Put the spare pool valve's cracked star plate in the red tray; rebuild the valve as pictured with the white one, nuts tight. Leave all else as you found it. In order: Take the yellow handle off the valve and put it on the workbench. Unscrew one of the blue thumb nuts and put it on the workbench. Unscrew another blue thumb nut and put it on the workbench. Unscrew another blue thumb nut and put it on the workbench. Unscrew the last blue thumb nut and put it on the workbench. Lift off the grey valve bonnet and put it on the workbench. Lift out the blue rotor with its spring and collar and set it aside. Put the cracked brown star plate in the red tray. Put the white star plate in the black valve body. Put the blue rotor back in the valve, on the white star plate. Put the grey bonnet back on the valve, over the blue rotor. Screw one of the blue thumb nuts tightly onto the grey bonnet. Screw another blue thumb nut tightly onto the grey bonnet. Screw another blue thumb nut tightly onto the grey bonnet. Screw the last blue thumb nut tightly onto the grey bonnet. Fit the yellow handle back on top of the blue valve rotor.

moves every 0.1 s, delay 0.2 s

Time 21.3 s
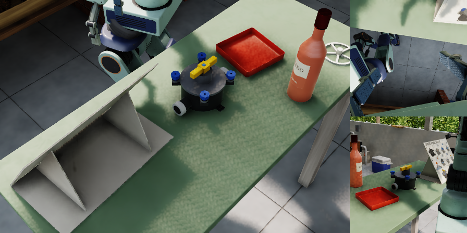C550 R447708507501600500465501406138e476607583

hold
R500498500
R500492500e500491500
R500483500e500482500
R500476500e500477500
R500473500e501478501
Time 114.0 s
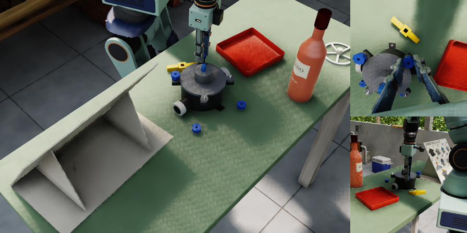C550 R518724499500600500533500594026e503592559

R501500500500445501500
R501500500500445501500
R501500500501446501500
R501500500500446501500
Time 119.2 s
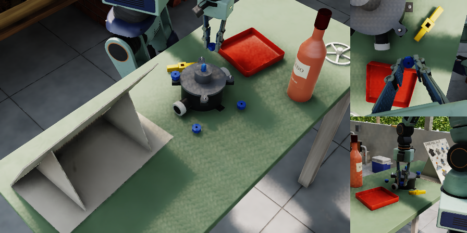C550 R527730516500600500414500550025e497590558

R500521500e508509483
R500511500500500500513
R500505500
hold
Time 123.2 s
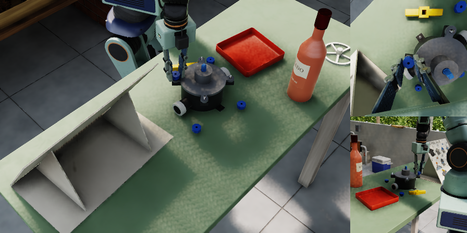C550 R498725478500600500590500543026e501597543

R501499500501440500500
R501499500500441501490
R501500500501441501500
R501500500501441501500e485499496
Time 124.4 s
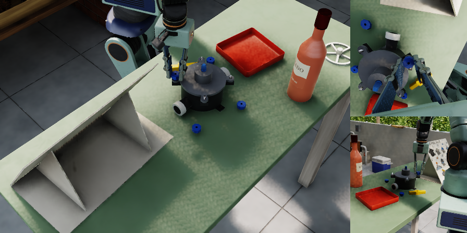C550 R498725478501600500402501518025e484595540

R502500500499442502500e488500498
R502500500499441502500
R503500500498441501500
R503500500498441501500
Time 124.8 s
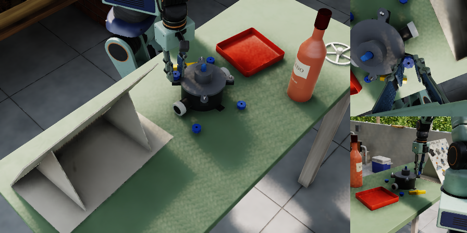C550 R497725478501600501423502437025e479595539

R503500500498442501500
R503500500498442500500
R503500500498442500500
R503500500498441500500
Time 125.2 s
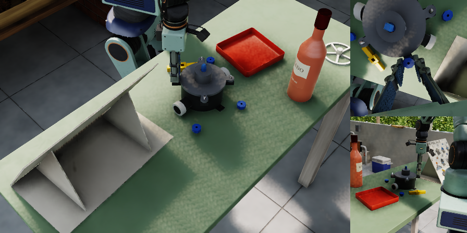C550 R497725478500600502499502400025e473596537

R503500500498441499500e482502499
R503500500498441499500
R503500500499441499500
R503500500499441499500
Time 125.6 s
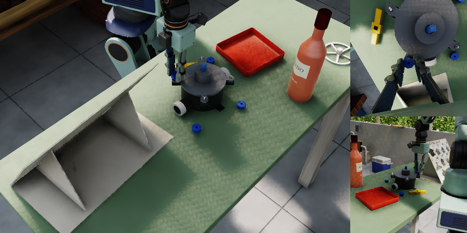C550 R497725478499600501576502435025e467597536

R503500500499445498500
R503500500499466498500
R503500500500488498500
R503500500500498498500
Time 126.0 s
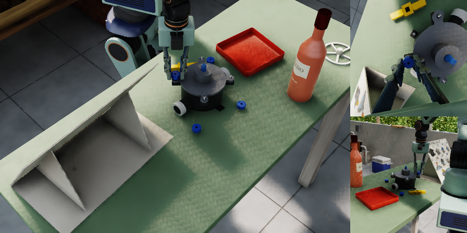C550 R497725478499600500599501515025e460599534

hold
R500500500500500500500
hold
hold
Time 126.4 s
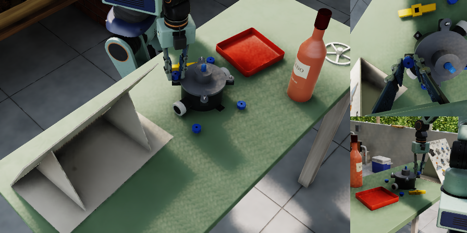C550 R497725478499600500597501526025e459599534

hold
R502500500500504499511
R503499500500511498500
R503499500500530498500
R503499500500549499500
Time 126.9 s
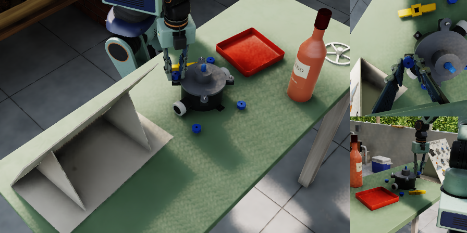C550 R497725478499600500597501524026e460599534

R502498500500558500500
R500499500500561500500
R499500499500560499500
R499500500500560499500
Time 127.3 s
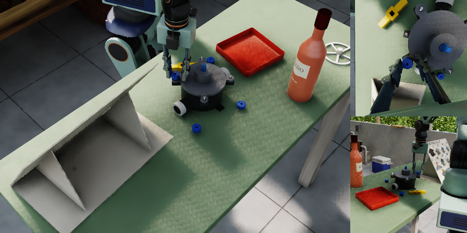C550 R498725478500600500593500463036e465597536

R500500500500559500500
R500500500500560500500
R500500500500560500500e511498502
R499500501500560500500
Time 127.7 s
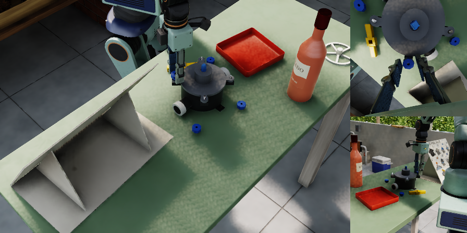C550 R498725478500600500529500404036e472596538

R499500500500558500500
R500500500500558500500
R500500500500559500500
R500500500500560499500
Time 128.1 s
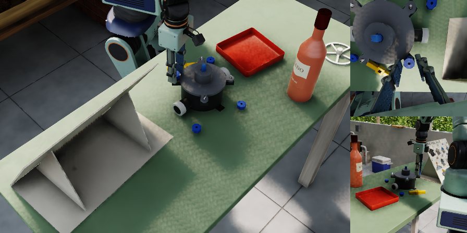C550 R498725478500600500444500417036e478595539

R500500500500560499500
R500500500500560500500
R500500500500559500500
R500500500499559500500e509500503
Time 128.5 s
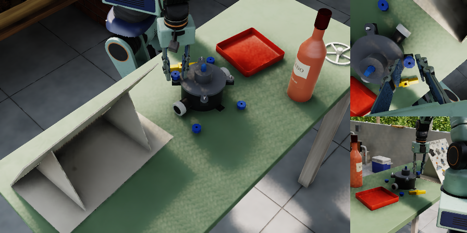C550 R498725478500600500400500492036e483595540

R500500500499560500500
R499500500500559500500
R500500500500559499500
R500500500499559499500
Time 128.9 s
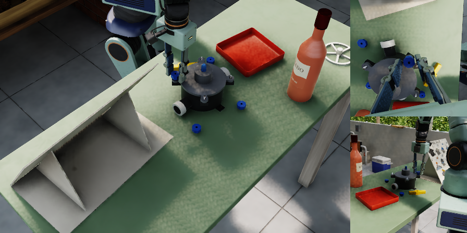C550 R498725478500600500430500572036e488595541

R500500501499560500500
R500500500500559500500
R500500500500559500500
R499500500500559500500e512503502
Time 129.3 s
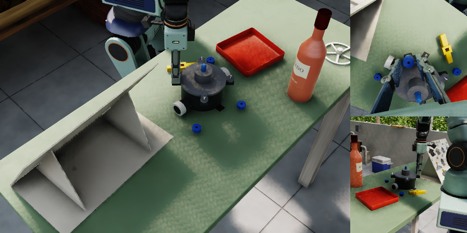C550 R498725478500600500512500599036e494595543

R500500500499560500500
R500500500499554500483
R500500500500531500500
R500500500500503500500
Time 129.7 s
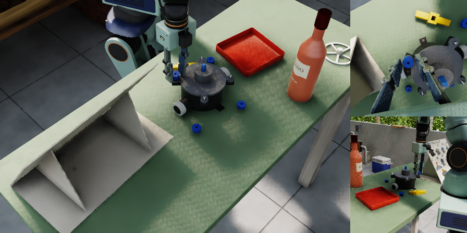C550 R498725478500600500584500554036e500597544

R501500500500474500500
R501500500500454500500
R501500500501446500500
R501500500501444500500
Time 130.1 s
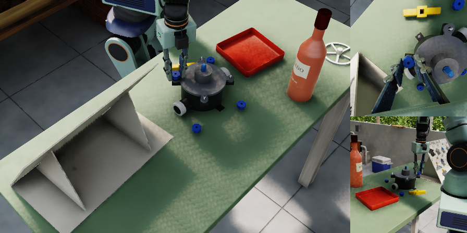C550 R498725478500600500590500544027e502597544

R501500500501444500490
R501500500501444501500
R501500500501444501500
R501500500501445501500e485498496
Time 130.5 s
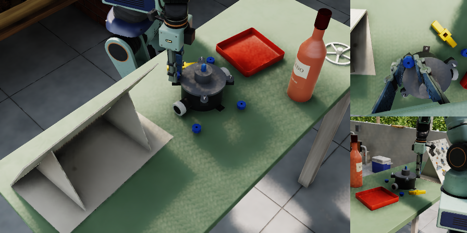C550 R498725478500600500530500596027e496596543

R501500500501445501500
R501500500501443501500
R501500499501444501500
R501500499501444501500
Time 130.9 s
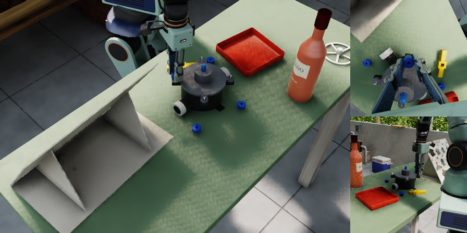C550 R498724478500600499449501586027e489595542

R502500499501444502500
R502500499500444502500
R502500499500445502500
R502500499500444502500
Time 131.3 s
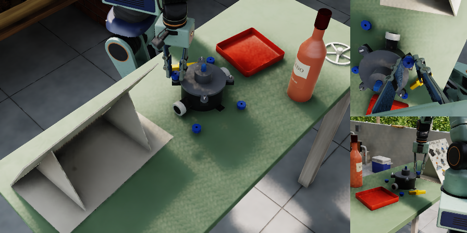C550 R498724478501600500402501520027e484594541

R502500499500443502500
R502500499499444502500
R503500499499443502500
R503500500498444502500e488501498
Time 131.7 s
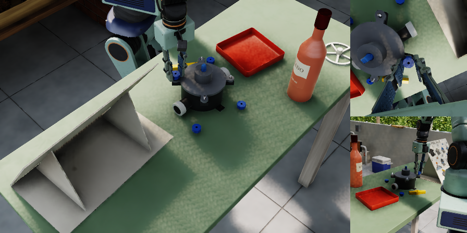C550 R497724478502600501419502442027e479595539

R503500500498444501500
R503500500498444501500
R503500500498443501500
R503500500498444500500
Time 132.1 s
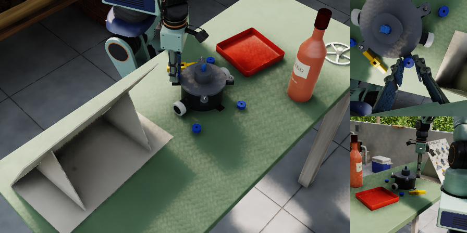C550 R497724478500600502489502401026e474596538

R503500500498444499500
R503500500499444499500
R503500500499444499500
R503500500499448499500
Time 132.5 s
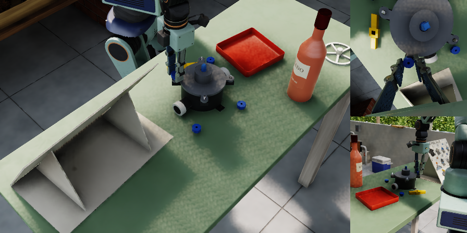C550 R497724478499600501566501425026e469597536

R503500500499467499500
hold
hold
hold
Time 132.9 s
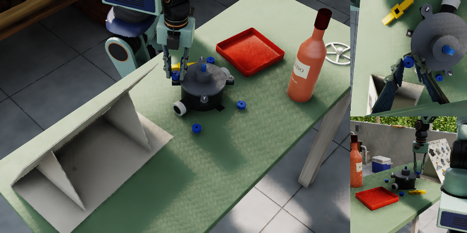C550 R497724478499600501599501485026e464598535

R500500500500500500500
hold
hold
hold
R502500500499504499510
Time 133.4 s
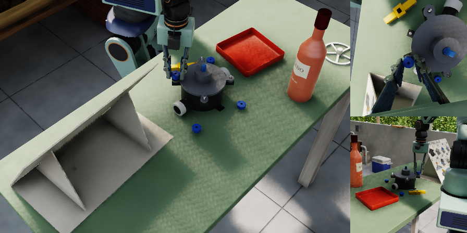C550 R497724478499600501599501487026e464598535

R503500500499511499500
R503500500499529499500
R502500500499546499500
R501499499499554499500
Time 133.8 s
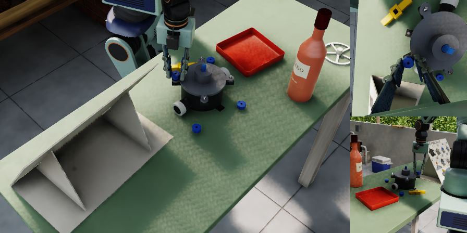C550 R497725478499600500597501475035e464598535

R500499500500556499500
R499500500500556499500
R500500500500556500500
R500500500500556500500
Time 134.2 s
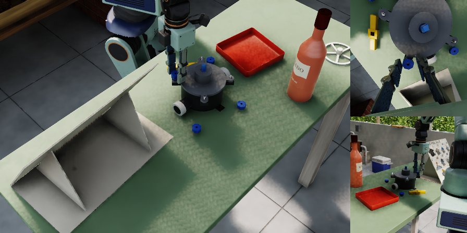C550 R498724478500600500549500413037e470596537

R500500500500555500500
R499500500500556499500
R500500500500555499500e508499502
R500500500500555500500
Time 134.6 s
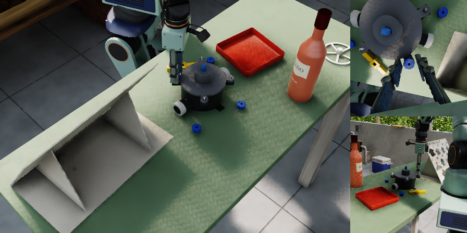C550 R498724478500600500468500405037e477595539

R500500500500557500500
R500500500500556500500
R499500501500556500500
R499500500500555500500
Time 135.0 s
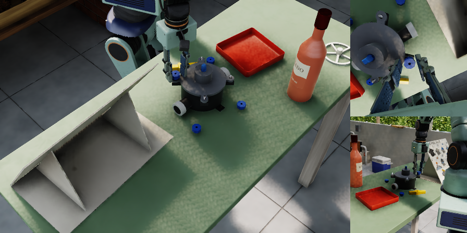C550 R498724478500600500408500460037e481595540

R500500500499556500500
R500500500499556499500
R500500500500556499500e508500502
R500500500500556500500
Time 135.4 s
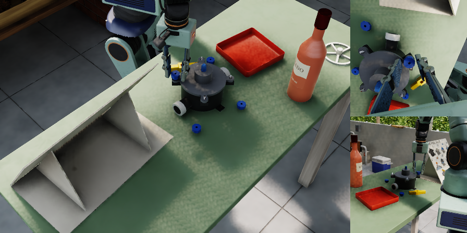C550 R498724478500600500409500541037e487595541

R500500500500556500500
R500500500499556500500
R499500500499556500500
R500500500500556499500
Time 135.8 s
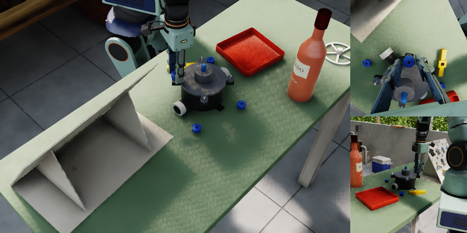C550 R498724478500600500469500595037e491595542

R500500500500556499500e510502502
R500500500499555500500
R500500500499551500483
R500500500500529500500
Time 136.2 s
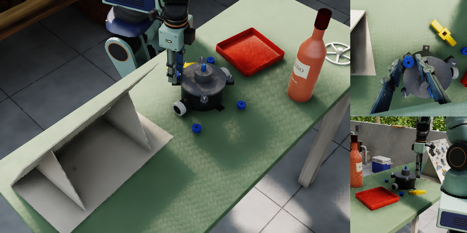C550 R498724478500600500550500586037e497596543

R500500500500502500500
R500500501500474500500
R500500501501453501500
R500500500501445501500
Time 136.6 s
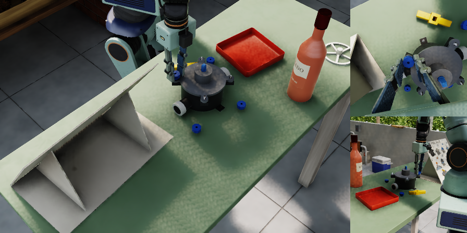C550 R498724478500600500572500569027e500596544

R500500500501444500492
R500500500500444500500
R500500500500444500500
R500500500501444501500
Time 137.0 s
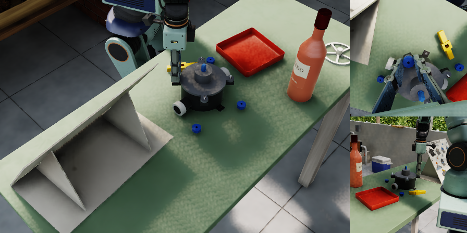C550 R498724478500600500500500600026e495595543

R500500499501444501500e486499496
R501500499501444501500
R501500499501444501500
R501500499500444501500
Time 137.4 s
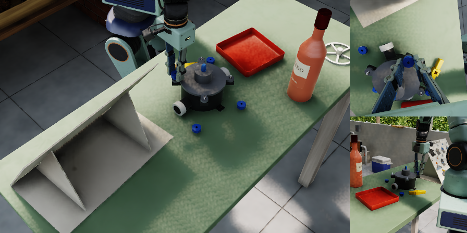C550 R498724478500600500426501567026e489595542

R501500499500444501500
R502500498500444502500
R502500498500444502500
R502500498500444502500
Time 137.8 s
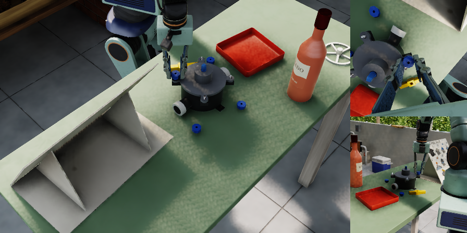C550 R497724478501600500401501490026e484594541

R503500499500444502500
R503500499499443502500
R503500499499443501500e487501497
R503500499499444501500
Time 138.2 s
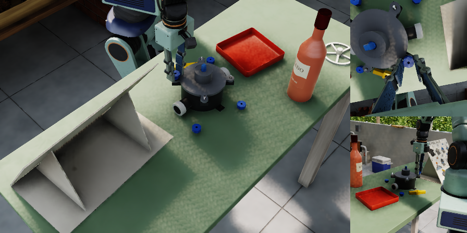C550 R497724478501600501440501420026e479595539

R504500499499443501500
R504500500499443501500
R504500500499445500500
R504500500499444500500
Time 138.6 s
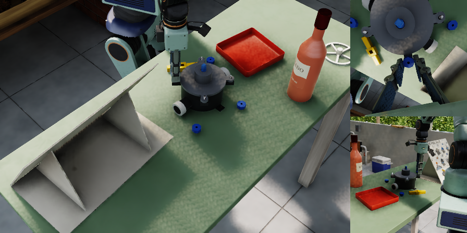C550 R497724478500600501520501402026e473596538

R504500500499444499500
R504500500499443499500
R504500501499447499500
R504500501499468499500e488503498
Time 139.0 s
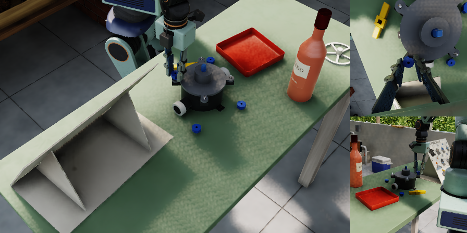C550 R497724478499600501586501449026e468597536

R503500501500488499500
R503500501500498499500
hold
R500500500500500500500
